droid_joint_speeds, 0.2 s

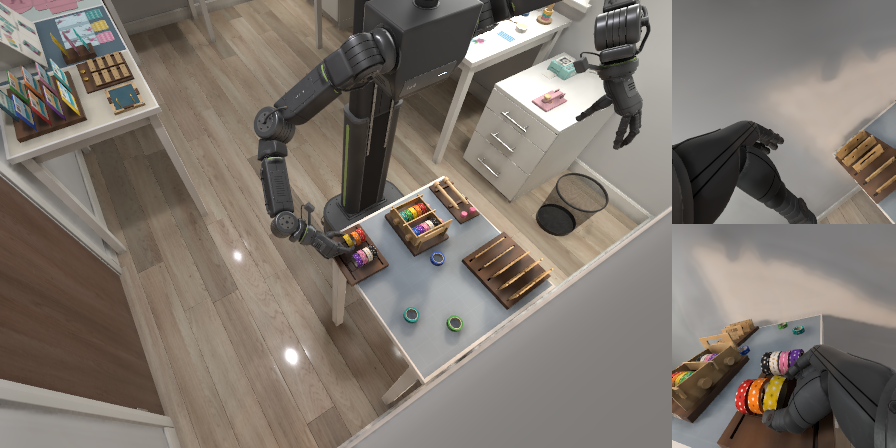R joints -33 46 19 83 128 -60 -32, 327 -399 44, 4 85 -52, 100 -5 0, 24, tips 13 13 104, 12 62 105, 5 38 53, -9 36 47, -18 35 43. L joints 133 29 -115 96 93 -67 65, 561 91 437, 0 0 -100, -100 0 0, 81, tips 13 10 103, 18 -89 104, 3 -90 105, -11 -90 102, -24 -88 86. Torso joints 780. Base. Camera 760 -722 986, -45 29 -84, 53 85 1

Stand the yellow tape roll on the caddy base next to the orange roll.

[-0.29, 0.09, 0.07, 0.46, -0.40, 0.52, 0.15, 0.89, 0.000, 0.000, 0.000, 0.000, 0.000, 0.000, 0.000, 0.000, 0.000, 0.000, 0.000, 0.000, 0.000, 0.000, 0.000, 0.00, -0.01, 0.00, -0.01, 0.00, 0.00, 0.00, 0.00, 0.000, 0.000, 0.000, 0.000, 0.000, 0.000, 0.000, 0.000, 0.000, 0.000, 0.000, 0.000, 0.000, 0.000, 0.000, 0.000, 0.000, 0.000, 0.00]
